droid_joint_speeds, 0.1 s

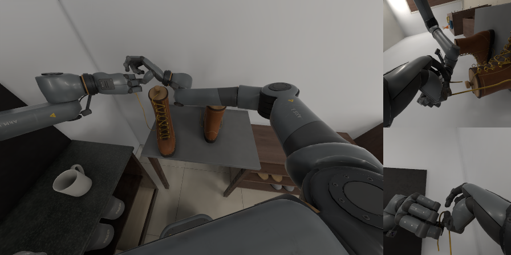R joints 73 44 -81 83 55 40 65, 646 90 389, -6 98 -19, 53 19 83, 1, tips 18 34 107, 25 59 108, 6 44 72, -13 40 65. L joints 81 79 -92 106 15 28 5, 624 69 351, 77 -50 -41, 48 87 -16, 0, tips 18 -39 108, 24 -50 109, 6 -45 65, -13 -42 58. Torso joints 633. Base. Camera 125 -21 629, 62 -17 -76, -27 -96 0

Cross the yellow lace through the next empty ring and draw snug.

[0.00, 0.00, 0.00, 0.00, 0.00, 0.00, 0.00, 0.96, 0.000, 0.000, 0.000, -0.005, -0.013, 0.000, 0.000, 0.000, 0.000, 0.000, 0.000, 0.000, 0.00, 0.00, 0.00, 0.00, 0.00, 0.00, 0.00, 1.00, 0.000, 0.000, 0.000, 0.000, 0.000, 0.000, 0.000, 0.000, 0.000, 0.000, 0.000, 0.000, 0.000, 0.000, 0.000, 0.00]
